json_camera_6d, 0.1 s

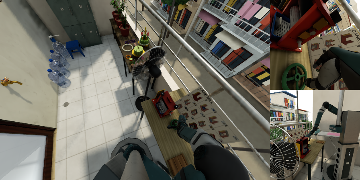R 376 276 780, 20 54 81, 45 -79 41, 21, tips 15 21 124, 15 72 126, 6 44 74. Base. Head 125 61. Camera 895, 0 -49 -87
{"arm": {"position": [0.376, 0.276, 0.780], "rotation": [-0.868, -0.284, 0.408, 0.452, -0.790, 0.414], "gripper": 0.021, "thumb": [0.015, 0.021, 0.124], "index": [0.015, 0.072, 0.126], "middle": [0.006, 0.044, 0.074]}, "base": [0.000, 0.000, 0.000], "head": [2.182, 1.064]}

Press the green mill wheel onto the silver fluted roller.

{"arm": {"position": [0.373, 0.294, 0.804], "rotation": [-0.889, -0.193, 0.415, 0.384, -0.807, 0.448], "gripper": 0.021, "thumb": [0.015, 0.022, 0.125], "index": [0.015, 0.072, 0.126], "middle": [0.006, 0.044, 0.074]}, "base": [0.000, 0.000, 0.000], "head": [2.180, 1.064]}
